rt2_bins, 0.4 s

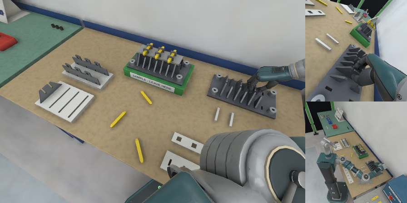R 172 -635 55, 7 1 -100, 86 51 6, 2, tips 15 37 124, 24 55 125, 6 55 126, -10 43 56, -22 42 51. Base. Head -35 56. Camera 107 -47 545, 46 -32 -83, -57 -82 0

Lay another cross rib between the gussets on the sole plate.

0 128 128 128 128 128 128 230 128 125 128 128 132 128 129 132 128 128 128 128 128 128 128 128 128 128 128 128
